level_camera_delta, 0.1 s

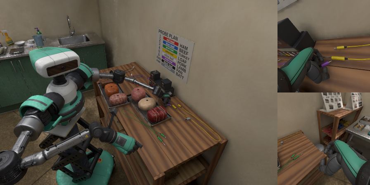R -26 666 520, 30 81 51, 84 3 -54, 11, tips 18 28 106, 18 66 107, 6 44 74, -10 40 66, -21 39 60. L 249 906 1098, 23 96 -15, -53 0 -85, 12, tips 18 -27 106, 18 -64 107, 7 -45 65, -10 -43 58, -22 -41 52. Base. Camera 905, 0 57 82, 100 0 0

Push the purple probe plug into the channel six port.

R500500500500500500501t500500500i500500500m500500500r500500500l500500500 L500500500500500500499t499499500i500499500m500500506r500502504l501501505
